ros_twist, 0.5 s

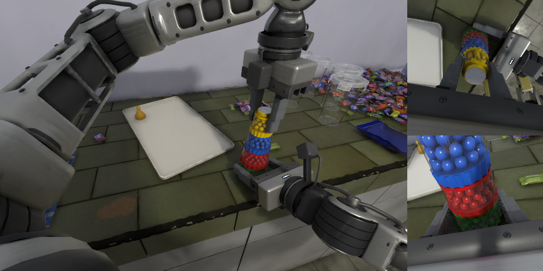R 434 128 26, 49 81 -33, 85 -52 0, 68. L 431 125 157, 0 -1 -100, -45 -89 1, 40. Base. Head 34 38. Camera 111 49 355, 65 45 -61, 57 -83 0

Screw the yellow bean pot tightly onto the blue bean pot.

right_twist: {linear: {x: 0.000, y: 0.000, z: 0.000}, angular: {x: 0.00, y: 0.00, z: 0.00}}
right_gripper: {position: 0.063}
left_twist: {linear: {x: 0.001, y: 0.001, z: 0.000}, angular: {x: 0.00, y: 0.00, z: 0.01}}
left_gripper: {position: 0.054}
cmd_vel: {linear: {x: 0.000, y: 0.000}, angular: {z: 0.000}}
head: {pan: 0.00, tilt: 0.00}
